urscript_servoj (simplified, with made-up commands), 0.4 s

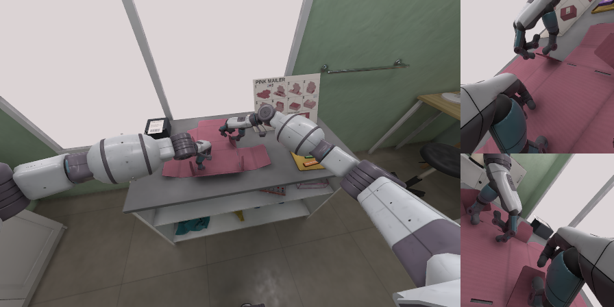R joints 73 35 -51 77 99 -50 -59, 831 -91 51, 18 32 -93, 29 89 36, 11, tips 24 36 133, 26 80 135, 8 54 93. L joints 93 41 -93 107 36 -56 61, 707 45 14, 0 0 -100, -93 36 0, 38, tips 22 -18 143, 22 -99 145, 8 -54 93. Torso joints 460. Base. Head -8 49. Camera 200 -11 636, 66 -9 -75, -14 -99 0
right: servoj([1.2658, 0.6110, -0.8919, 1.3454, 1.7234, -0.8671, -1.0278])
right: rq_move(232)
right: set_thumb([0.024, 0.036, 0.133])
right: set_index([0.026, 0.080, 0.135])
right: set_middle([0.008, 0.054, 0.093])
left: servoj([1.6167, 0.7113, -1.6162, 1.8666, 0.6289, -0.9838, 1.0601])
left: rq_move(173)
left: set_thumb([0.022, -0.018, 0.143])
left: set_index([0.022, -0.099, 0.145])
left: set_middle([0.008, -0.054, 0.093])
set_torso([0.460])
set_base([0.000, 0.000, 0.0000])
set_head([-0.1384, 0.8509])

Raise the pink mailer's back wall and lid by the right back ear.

right: servoj([1.3509, 0.6532, -1.0661, 1.4686, 1.3044, -0.7773, -0.5913])
right: rq_move(233)
right: set_thumb([0.024, 0.037, 0.134])
right: set_index([0.026, 0.081, 0.135])
right: set_middle([0.008, 0.054, 0.092])
left: servoj([1.5973, 0.7039, -1.6257, 1.8453, 0.6149, -0.9685, 1.0645])
left: rq_move(205)
left: set_thumb([0.026, -0.021, 0.144])
left: set_index([0.022, -0.094, 0.146])
left: set_middle([0.009, -0.054, 0.093])
set_torso([0.458])
set_base([0.000, 0.000, -0.0001])
